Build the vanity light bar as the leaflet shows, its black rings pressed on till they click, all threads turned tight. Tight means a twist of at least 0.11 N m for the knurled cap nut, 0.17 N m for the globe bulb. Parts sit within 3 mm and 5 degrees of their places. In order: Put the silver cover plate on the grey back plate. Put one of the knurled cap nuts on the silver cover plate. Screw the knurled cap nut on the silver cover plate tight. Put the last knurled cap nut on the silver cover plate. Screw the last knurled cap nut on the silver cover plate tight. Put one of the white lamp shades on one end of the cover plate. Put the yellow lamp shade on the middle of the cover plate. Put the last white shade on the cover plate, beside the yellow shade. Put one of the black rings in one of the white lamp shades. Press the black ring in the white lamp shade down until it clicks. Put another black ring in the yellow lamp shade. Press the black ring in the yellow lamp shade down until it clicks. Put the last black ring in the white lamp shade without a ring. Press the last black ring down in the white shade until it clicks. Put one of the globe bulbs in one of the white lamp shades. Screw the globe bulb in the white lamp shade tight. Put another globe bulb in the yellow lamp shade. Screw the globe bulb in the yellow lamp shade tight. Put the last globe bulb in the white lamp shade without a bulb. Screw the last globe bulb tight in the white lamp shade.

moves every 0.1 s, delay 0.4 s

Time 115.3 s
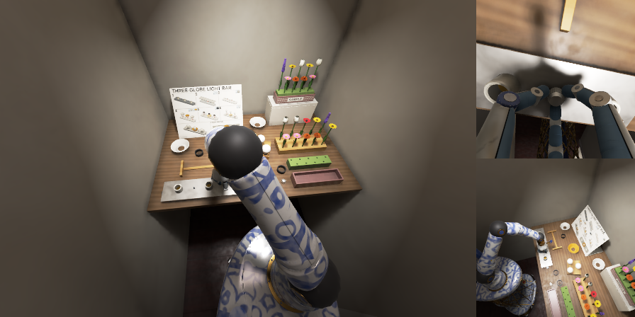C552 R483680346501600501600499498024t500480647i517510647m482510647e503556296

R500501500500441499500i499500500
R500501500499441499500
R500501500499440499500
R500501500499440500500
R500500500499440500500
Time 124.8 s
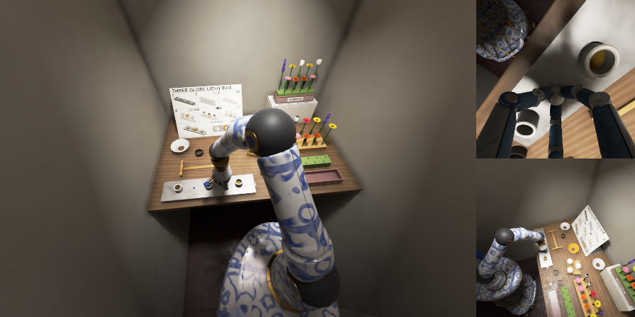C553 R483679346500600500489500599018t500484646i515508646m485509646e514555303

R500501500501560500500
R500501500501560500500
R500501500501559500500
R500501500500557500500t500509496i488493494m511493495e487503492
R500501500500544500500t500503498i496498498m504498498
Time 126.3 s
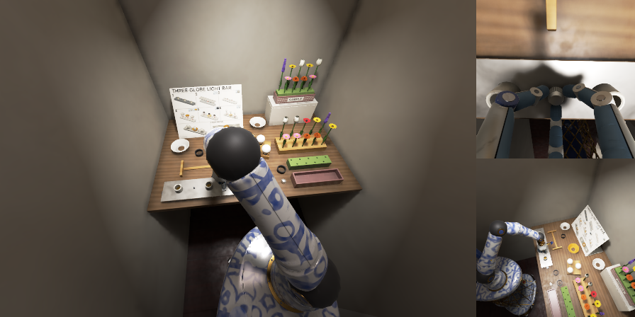C553 R483680346500600500592500462025t500480646i518510646m482511646e500557294

R501500501499464500500
R500501500500450500500
R500501500500442500500
R500500500500440500500
R500501500500440500500
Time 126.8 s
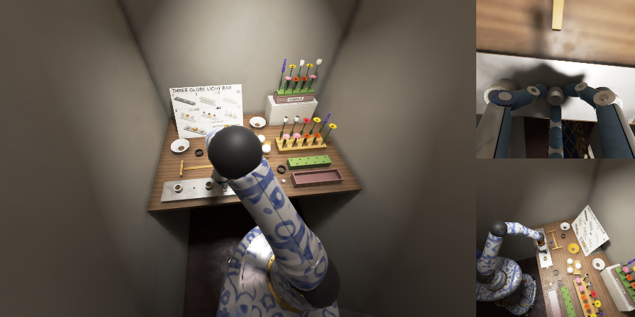C552 R483679347500600499598500480032t500476646i521512647m480512646e502556296

R501501500499440500500
R501501500499440500500
R500501500500440500500
R500501500500441500500
R500500500499441500500
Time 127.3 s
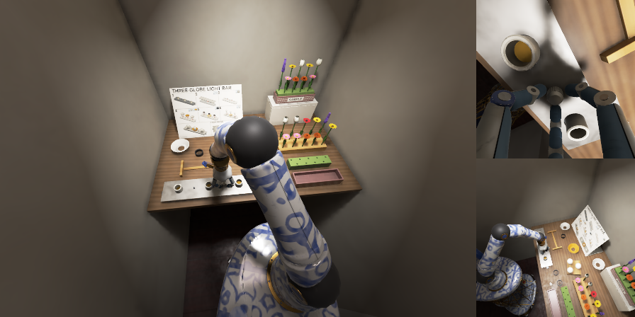C553 R483679347500600500567500574032t500476646i521512647m479512646e510555301

R501501500499440500500
R500501500500440500500
R500501500500440500500
R500501500500441500500
R501501500500441499500
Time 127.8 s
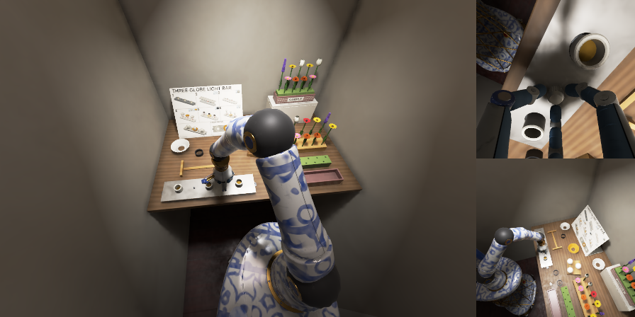C553 R483679347500600499467501594032t500476646i521512647m479512646e519555306

R500501499500440499500
R500501499499440500500
R500501500499440500500
R500501501500440500500
R500501500500441500500
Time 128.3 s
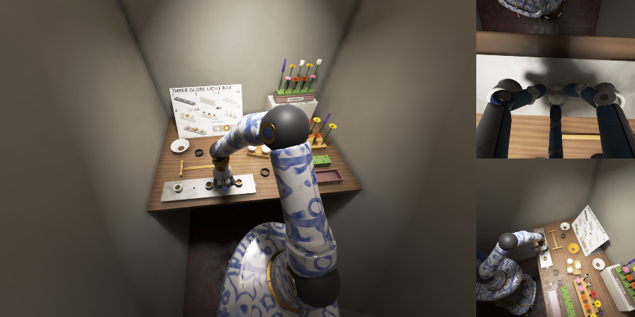C553 R483679347500600500401500516032t500476646i521512647m479512646e527557311

R500501500500441500500
R500501499499443499500t500502500i498499500m502499500
R500501499500458499500t500504500i496497500m504498500
R500501500500477500500
R500501500500495501500t500504500i496497500m504498500
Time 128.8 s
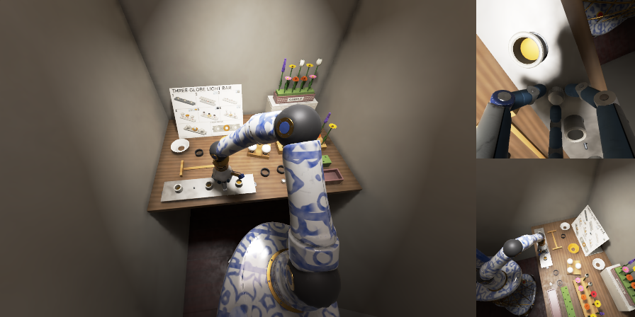C553 R483679347500600500439500421032t500476646i521512647m479512646e536561317

R500502500500511500500t500504500i496498500m504498500
R501502500500532500500t500504500i495498500m499500500
R500501500500550500500t500504501i499500500m499500500
R500501500500558500500t500502499i496498498m505496498
R500501500500560500500t500506496i490494494m513492494
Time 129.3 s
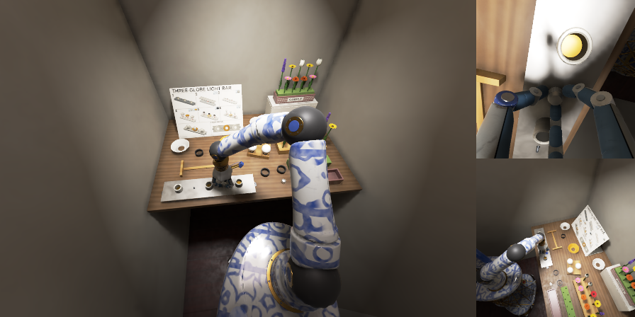C553 R483679347500600500483499401023t500481646i517509647m483511647e539563319

R500501500501560500500t500511493i483491490m518489490
R500501500501560500500
R500500500501560500500
R500500500500560500500i483492491m515491492
R500500500500560500500
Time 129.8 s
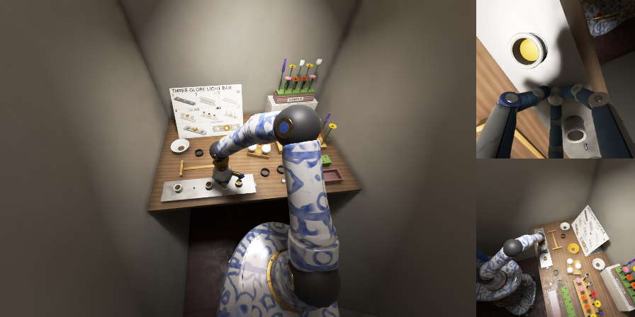C553 R483679347500600499411500453019t500483646i516508647m484510646e530559314

R501500501500560501500
R500500501501560500500
R500500500501560500500
R500500500501560500500
R501500500500559500500
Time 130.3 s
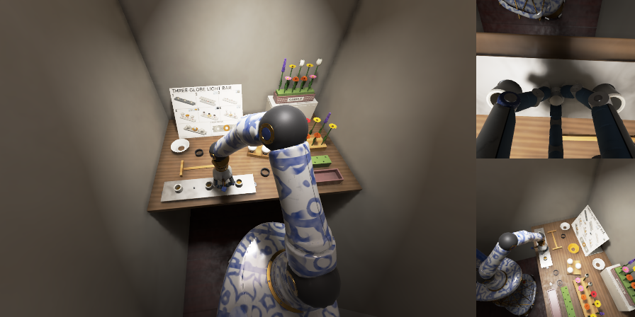C553 R483679346500600499417501556018t500483645i516507646m485509646e522556308

R500500501500559500500i482494491
R501500501500560500500
R501500500501560500500
R501501500501560500500
R501500500501560500500
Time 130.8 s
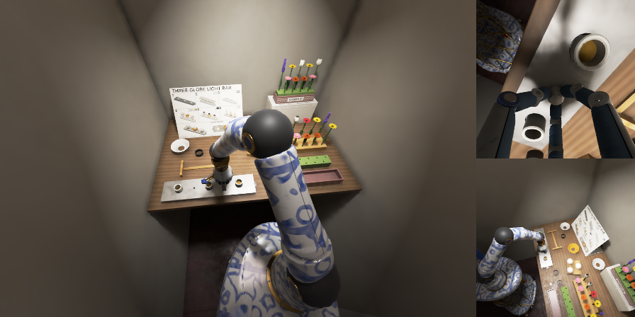C553 R483680346500600499509501600018t500483646i516507646m485509646e513555303

R501500500500560500500
R500501500500559500500e487502491
R501500500500557500500t500509496i486496493m512495494
R501500500500544500500t500503499i495498498m504498498
R501501500500526500500t500499500i501500500m499500500
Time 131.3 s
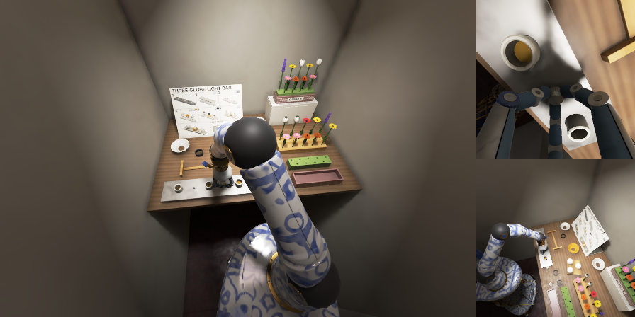C553 R483680347500600500592500539018t500483646i515507646m485508646e505556297

R501501500500505500500t500499500m499500500
R500501500500487500500t500498500i502501500m499501500
R500501500500466500500t500498500i502502500m499501500
R501501500500449499500t500496500i503502500m498502500
R501501500500441500500t500498500
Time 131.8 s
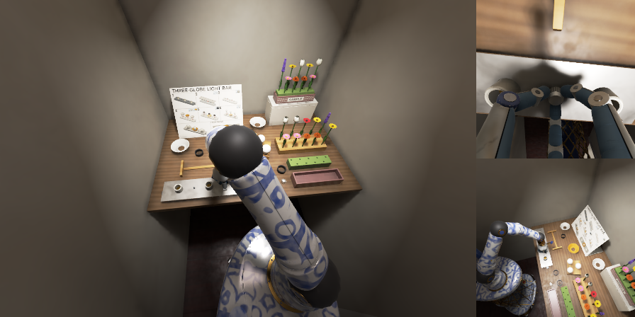C552 R483680347500600499594500466021t500481646i516507647m483509646e501557295

R500500500500440500500t500498500i503502500m498502500
R500500500500440500500t500499500i502502500
R500501500500440500500m499501500
R500501500500440500500t500499500i501502500m499501500
R500501500499441500500i500501500
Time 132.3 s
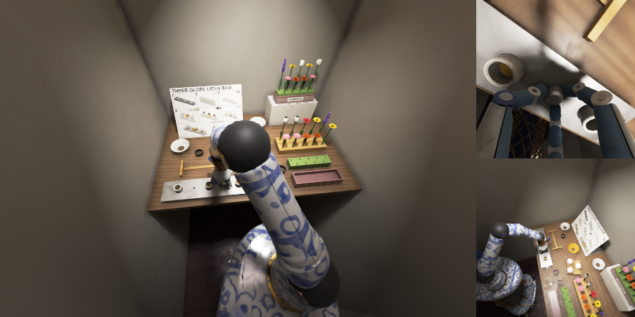C553 R483680347500600499592500539028t500477646i520510647m481511647e507555299

R500501500499441500500
R501501500499440500500
R501501500500440500500
R500501500500440500500
R500501500500440500500
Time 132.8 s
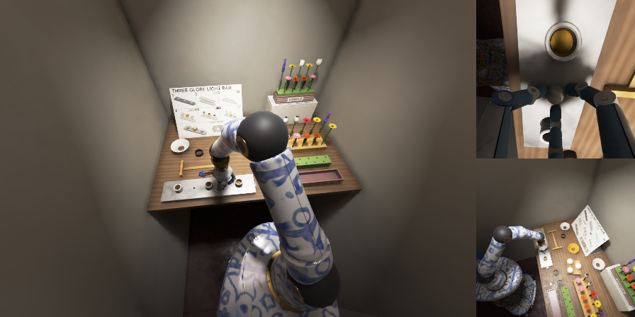C552 R483679347500600499509501600032t500476646i521512647m479512647e515555304

R500501500499441500500
R500501499499441499500
R500502500500440500500
R500502500500440500500
R501501500500441500500
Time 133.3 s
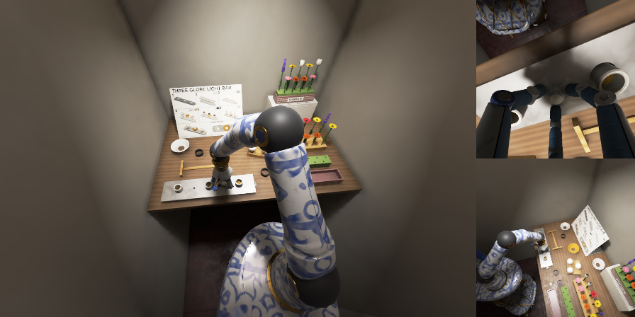C553 R483679347500600500417500555032t500476646i521512647m479512647e524556310

R500501500500441500500
R500502499499440500500
R500501500499440500500
R500501500500443500500t500502500i497499500m502499500
R500501500500458500500t500504500i495498500m504497500
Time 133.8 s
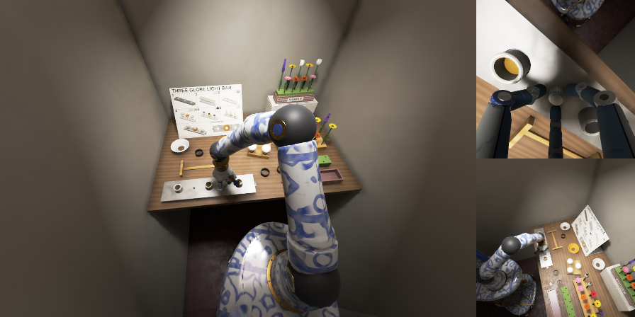C553 R483679347500600500412500453032t500476646i521512647m479512647e533560315

R500501499500477500500
R500501500500496500500t500504500i496497500m504497500
R500501500500507500500t500504501i496497500m505498500
R500501500500508500500t500504501i496497500m501500500
Rt500505500i500500499
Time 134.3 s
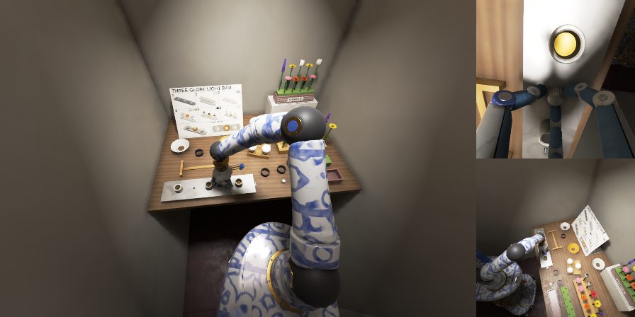C553 R483679347500600499483499402027t500479646i518511647m481511647e539564319

Rt500503498i494497497m506496497
Rt500507496i488494494m513492494
R500501500500504500500t500512494i482490491m518488490
R501501500501521500500t500512494i483490491m518489490
R501501500501539500500
